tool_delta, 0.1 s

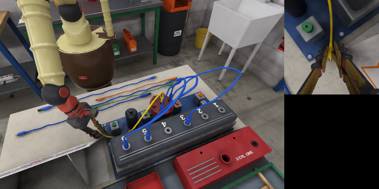R -197 625 302, 34 94 -8, -20 -1 -98, 18. Base. Camera 659, -2 76 65, 100 2 0

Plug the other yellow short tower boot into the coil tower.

R500500503499496502499 B500500500
